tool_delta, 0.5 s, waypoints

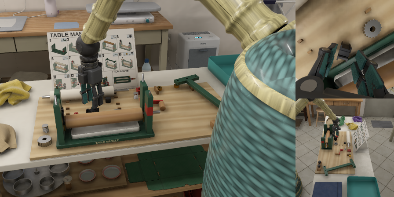R -210 605 1059, 0 100 0, 80 0 -60, 45. Base. Camera 706, 1 49 87, 100 -2 0

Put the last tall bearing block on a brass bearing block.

R496500532500500500500 B500500500
